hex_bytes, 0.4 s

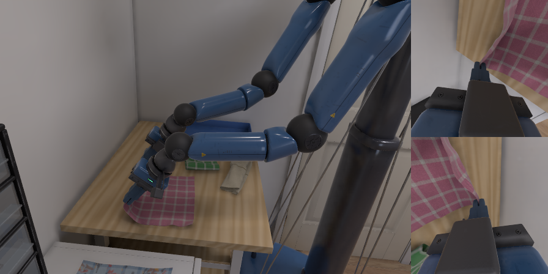R -182 505 819, -61 79 -2, -79 -61 0, 2. L -183 505 610, -62 79 2, 79 62 2, 2. Base. Camera 583, 3 44 90, 100 -6 0

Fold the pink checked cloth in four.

800800817800800800F6A7FE801817800800800F69800800800
